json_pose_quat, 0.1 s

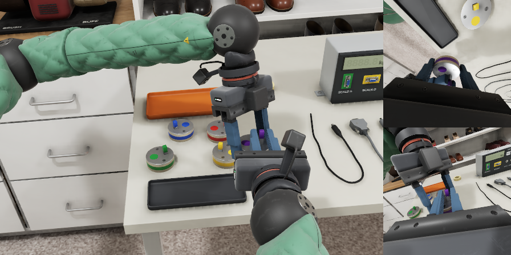R 617 595 136, -6 100 -7, 100 5 -4, 17. L 599 604 109, 15 -29 -95, 73 68 -9, 59. Camera 552 14 585, -8 80 -59, 100 6 -5
{"right": {"position": [0.617, 0.595, 0.136], "rotation": [0.505, -0.514, -0.522, -0.456], "gripper": 0.017}, "left": {"position": [0.599, 0.604, 0.109], "rotation": [0.128, 0.388, 0.907, -0.104], "gripper": 0.059}}

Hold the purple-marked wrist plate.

{"right": {"position": [0.618, 0.589, 0.137], "rotation": [0.504, -0.515, -0.522, -0.456]}, "left": {"rotation": [0.128, 0.389, 0.907, -0.104], "gripper": 0.049}}
